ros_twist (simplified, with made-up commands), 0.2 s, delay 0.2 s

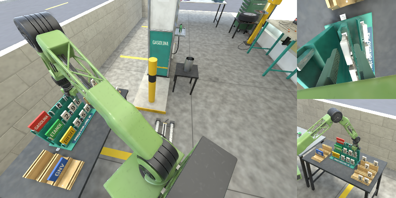R 929 45 170, 0 1 -100, -87 -49 0, 34. Base. Camera -7 136 966, 44 -50 -75, -75 -66 0

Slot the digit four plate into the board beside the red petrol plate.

twist: {linear: {x: 0.076, y: -0.175, z: 0.020}, angular: {x: 0.00, y: 0.00, z: 0.00}}
gripper: {position: 0.034}
cmd_vel: {linear: {x: 0.000, y: 0.000}, angular: {z: 0.00}}
